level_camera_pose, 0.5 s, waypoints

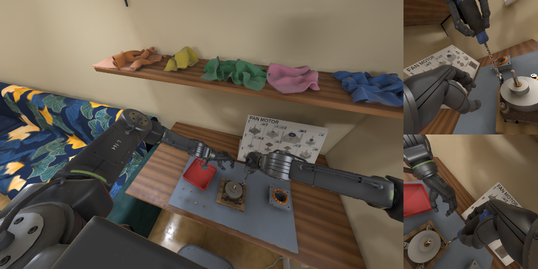R 201 508 301, -6 100 1, 6 -1 100, 21, tips 12 19 104, 19 52 104, 6 53 105, -9 36 47, -18 35 43. L 134 612 365, 39 91 -17, -91 35 -23, 26, tips 12 -20 104, 20 -59 106, 5 -58 105, -8 -34 55, -18 -33 50. Base. Camera 753, 0 71 70, 100 0 0
R550627325494600501506499600021t500500500i500500500m500500500r500500500l500500500 L534653341539591483409535477026t500500500i500500500m500500500r500500500l500500500 B500500500

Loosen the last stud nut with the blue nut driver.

R550628324496600495431501572005t500513497i500498499m500492497r500499500 L534653341539590483409535477026i500500499l500500499
